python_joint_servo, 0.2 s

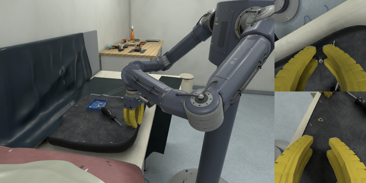R joints 36 29 -53 101 -121 71 -65, 521 3 95, 1 77 -64, 100 1 2, 30. L joints 51 38 -66 104 -160 120 162, 533 215 79, -3 3 -100, 57 82 0, 13. Camera 548 957 563, -3 -92 -39, -100 3 1
right.servo_j([0.622, 0.514, -0.919, 1.761, -2.115, 1.242, -1.141])
right.gripper.move(0.030)
left.servo_j([0.894, 0.658, -1.153, 1.809, -2.785, 2.097, 2.834])
left.gripper.move(0.013)

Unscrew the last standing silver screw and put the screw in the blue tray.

right.servo_j([0.618, 0.511, -0.922, 1.748, -2.112, 1.242, -1.146])
left.servo_j([0.889, 0.656, -1.155, 1.799, -2.785, 2.097, 2.835])
left.gripper.move(0.012)
